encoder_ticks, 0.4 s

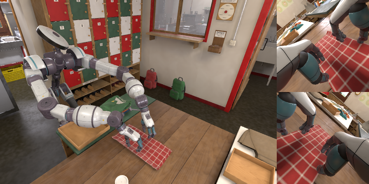R joints 109 14 -77 52 59 -52 23, 1034 -11 43, 3 0 -100, 95 31 3, 48, tips 21 24 153, 30 92 155, 5 93 154. L joints 111 27 -83 57 68 -48 20, 1030 145 43, 3 -1 -100, -96 27 -3, 49, tips 21 -24 153, 30 -93 155, 6 -93 155. Torso joints 345. Base. Camera 1525 -550 902, -56 66 -51, 76 65 2
3283,2213,1175,2636,2719,1453,2306,48,21,24,153,30,92,155,5,93,154,3309,2350,1104,2701,2821,1498,2272,49,21,-24,153,30,-93,155,6,-93,155,345,0,0,2048

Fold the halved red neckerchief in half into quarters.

3277,2205,1180,2616,2735,1461,2274,48,21,23,153,30,93,155,6,93,154,3304,2344,1106,2691,2824,1504,2261,49,21,-23,153,30,-93,154,6,-93,155,345,0,0,2048
